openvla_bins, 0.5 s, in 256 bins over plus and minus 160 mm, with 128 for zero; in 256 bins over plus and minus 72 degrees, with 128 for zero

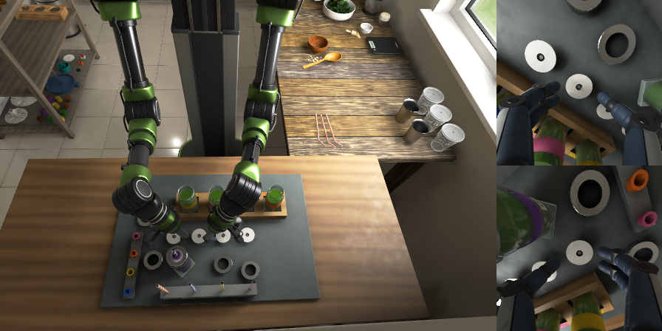R -240 215 894, -7 51 86, -92 -36 14, 55, tips 0 -36 145, 12 36 147, -12 36 146. L -81 213 905, -6 50 86, -79 50 -34, 55, tips 0 36 146, 12 -36 146, -12 -35 146. Base. Camera 1808, 6 -51 -86

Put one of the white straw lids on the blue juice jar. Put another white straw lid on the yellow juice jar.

128 128 129 128 128 128 111 128 128 128 128 128 128 128 128 128 128 128 129 128 128 128 110 128 128 128 128 128 128 128 128 128 128 128 128
